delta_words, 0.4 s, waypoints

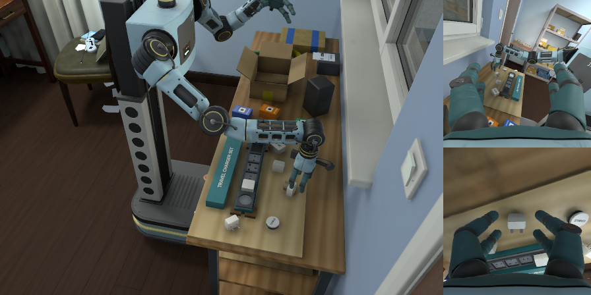R 275 947 824, -2 100 0, -49 -1 -87, 57, tips 19 -37 131, 19 36 131, -19 37 131, -19 -36 131. L 213 588 1395, -10 7 -99, -94 -33 7, 112, tips 19 66 131, 19 -66 131, -19 -66 131, -19 66 131. Base. Camera 1045, 0 69 72, 100 0 0

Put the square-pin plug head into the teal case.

R down 38 away 1 tipaway 0 open 1t500500500i500500500m500500500r500499501 L right 0 tipaway 0 B500500500
